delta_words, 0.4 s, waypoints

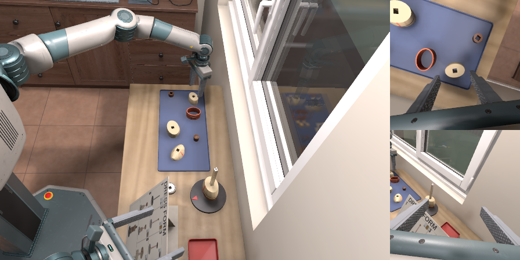R -16 788 237, 76 43 49, 60 -18 -78, 128. L 96 1096 1021, -5 100 -4, -48 1 88, 73. Base. Camera 1189, 7 81 58, 100 -8 0

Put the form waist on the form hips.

R right 0 L left 7 down 44 near 3 tipaway 1 cw 1 B500500500
